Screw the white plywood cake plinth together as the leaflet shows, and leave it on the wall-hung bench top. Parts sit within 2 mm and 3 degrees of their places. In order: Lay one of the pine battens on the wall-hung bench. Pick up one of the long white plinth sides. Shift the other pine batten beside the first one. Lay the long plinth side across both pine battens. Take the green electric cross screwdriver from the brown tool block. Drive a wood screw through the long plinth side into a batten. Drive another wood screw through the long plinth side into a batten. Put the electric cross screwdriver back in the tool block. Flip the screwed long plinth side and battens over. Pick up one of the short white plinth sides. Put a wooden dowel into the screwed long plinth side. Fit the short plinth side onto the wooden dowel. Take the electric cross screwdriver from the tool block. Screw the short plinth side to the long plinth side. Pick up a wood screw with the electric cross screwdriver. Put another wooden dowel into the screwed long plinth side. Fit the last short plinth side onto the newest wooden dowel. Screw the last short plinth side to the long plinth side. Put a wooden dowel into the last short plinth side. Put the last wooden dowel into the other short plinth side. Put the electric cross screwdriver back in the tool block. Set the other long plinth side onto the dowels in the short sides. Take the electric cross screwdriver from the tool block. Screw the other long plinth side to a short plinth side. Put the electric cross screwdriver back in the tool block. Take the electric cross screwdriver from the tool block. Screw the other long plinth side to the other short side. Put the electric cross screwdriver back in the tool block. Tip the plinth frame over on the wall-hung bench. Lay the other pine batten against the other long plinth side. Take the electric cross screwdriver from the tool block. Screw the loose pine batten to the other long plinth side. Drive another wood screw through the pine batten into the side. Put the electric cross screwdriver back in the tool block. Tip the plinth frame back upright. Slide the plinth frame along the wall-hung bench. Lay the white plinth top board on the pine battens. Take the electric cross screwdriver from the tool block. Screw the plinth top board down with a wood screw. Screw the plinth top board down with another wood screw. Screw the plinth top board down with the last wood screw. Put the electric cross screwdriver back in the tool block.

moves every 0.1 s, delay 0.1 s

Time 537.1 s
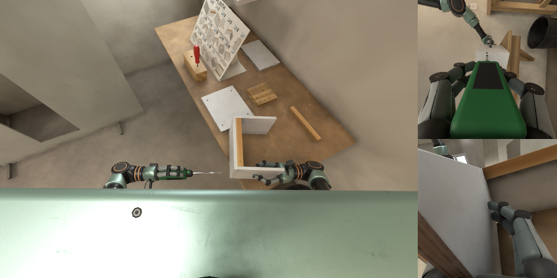C565 R548677295400500498498522598006t500487645i512507645m488512646e588623241 L473671293600501499499600500035t500526645i512474646m488474646e421625229

hold
hold
hold
hold
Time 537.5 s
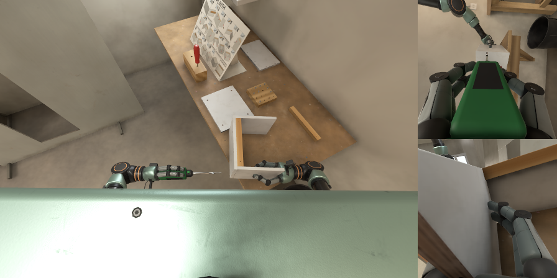C565 R548677295400500498498522598006t500487645i512507645m488512646e588623241 L473671293600501499499600500035t500526645i512474646m488474646e421625229

hold
L500499500
L501499502500501500500
L502499504
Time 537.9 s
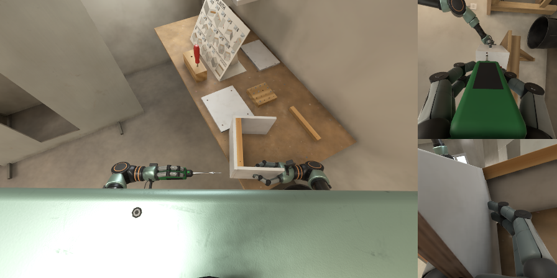C565 R548677295400500498498522598006t500487645i512507645m488512646e588623241 L473671293600501499499600500035t500526645i512474646m488474646e421625229

L504499505500502500500
L506499506501503500500
L508498507501503500500
L510499507500503500500
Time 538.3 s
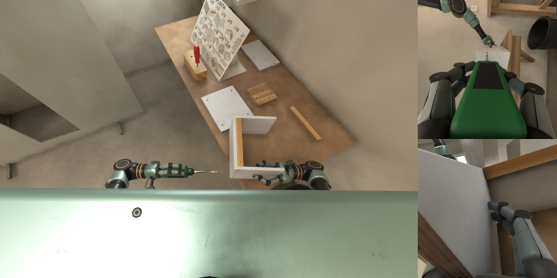C565 R548677295400500498498522598006t500487645i512507645m488512646e588623241 L474671295600501496499600500035t500526645i512474646m488474646e423626233

L510499504
L510499501
L509499499500500501500
L508499499
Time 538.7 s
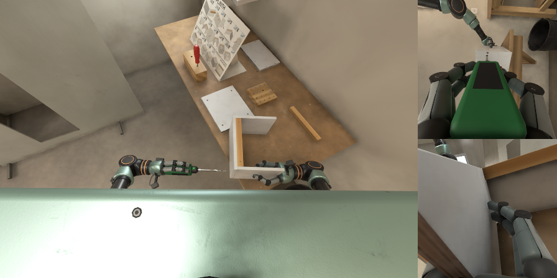C565 R548677295400500498498522598006t500487645i512507645m488512646e588623241 L479671297600500493500600500035t500526645i512474646m488474646e426627235

L505499500
L503499500
hold
hold
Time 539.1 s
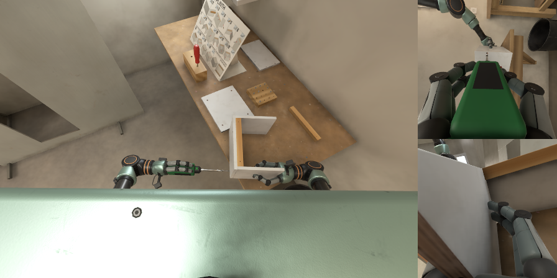C565 R548677295400500498498522598006t500487645i512507645m488512646e588623241 L481671297600501493499600500035t500526645i512474646m488474646e427627235

L500499499
hold
hold
hold
